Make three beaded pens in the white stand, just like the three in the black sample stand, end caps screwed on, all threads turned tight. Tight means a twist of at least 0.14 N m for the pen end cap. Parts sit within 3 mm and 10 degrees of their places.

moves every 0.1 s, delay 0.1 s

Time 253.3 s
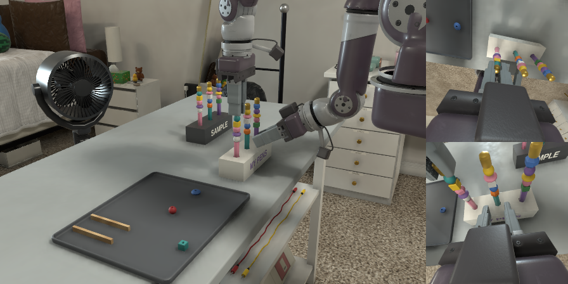C521 R526587485424550541548500588030e584491462 L512568477499600500548500588012e541457443

hold
hold
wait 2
L501499500500523500500
L501499500500545500500
L502499499500552500500
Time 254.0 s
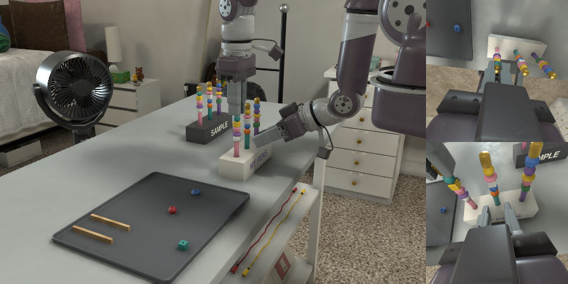C521 R525587485424551541548500588030e585490462 L512568477500600500567500574012e541457442

L502499499500554500500
L501499500500553500500
L501499500500553500500
L501499500500554500500
L501499500500554500500
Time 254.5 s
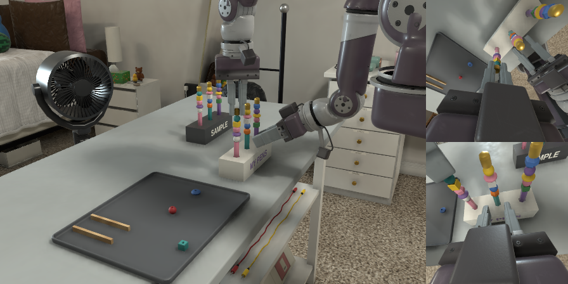C521 R525587485424551541548500588030e584490462 L512568476500600501598500482012e541457442

L501499500500553500500
L502499500500553500500
L502499500500554500500
L501499500500554500500
L501499500500553499500
